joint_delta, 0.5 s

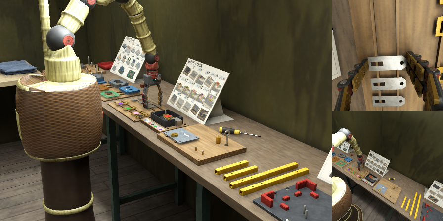R joints -31 40 35 80 1 24 -74, 531 306 21, 0 0 -100, -97 -26 0, 79. Torso joints 410. Base. Camera -19 -1983 801, 25 91 -33, 96 -27 -1

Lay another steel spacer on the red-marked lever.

R501442490535491535521490 B500500500
